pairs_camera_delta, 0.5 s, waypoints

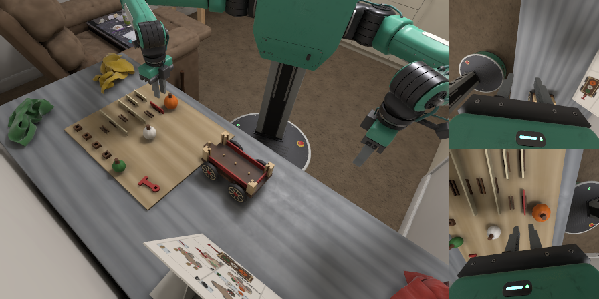R -226 -202 925, -6 64 77, 55 -62 56, 20. L 345 13 654, -8 63 78, -66 55 -51, 46. Camera 724, 6 -63 -78

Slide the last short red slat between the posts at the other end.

R: position x=-34 y=+15 z=+62 rotation rx=-0.3 ry=+4.9 rz=+5.4 | L: position x=+0 y=+0 z=+0 rotation rx=+0.0 ry=+0.0 rz=+0.0
